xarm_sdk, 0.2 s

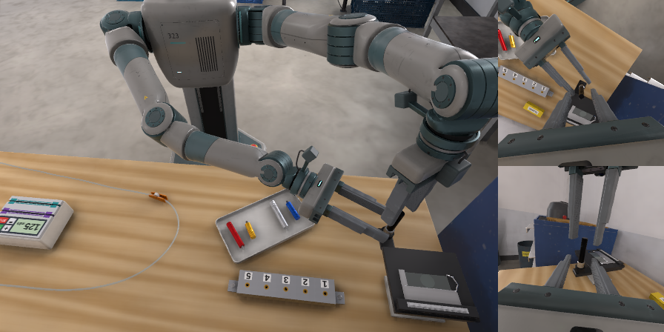R 786 434 102, 56 82 -11, 83 -56 0, 50. L 791 442 164, 5 1 -100, -45 89 -1, 50. Camera 1063 158 635, -65 1 -76, 5 100 -3
right.set_servo_cartesian([786.4, 434.1, 102.5, 178.2, -83.8, 57.8])
right.set_gripper_position(330)
left.set_servo_cartesian([791.4, 442.3, 164.1, -179.2, 2.7, -153.1])
left.set_gripper_position(330)

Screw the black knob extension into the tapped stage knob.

right.set_servo_cartesian([764.6, 399.9, 115.0, 178.3, -83.9, 57.7])
left.set_servo_cartesian([772.3, 433.3, 202.0, -179.1, 2.8, -153.1])
